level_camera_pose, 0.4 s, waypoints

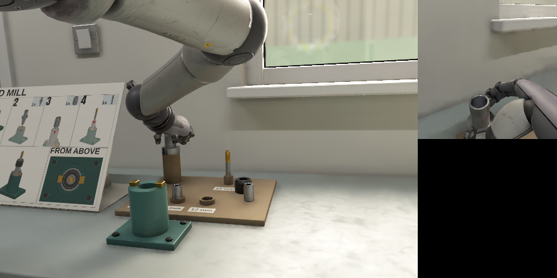R -102 139 838, -33 64 69, 90 1 43, 46, tips 13 10 104, 20 68 105, 5 69 105, -8 34 56. Base. Camera 1051, -1 17 99, 100 4 0
R475535459467564569590501543046t500500500i500500500m500500500r500500500 B500500500

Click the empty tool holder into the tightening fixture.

R475535460467564569590501543035t500506500i500495500m500495500
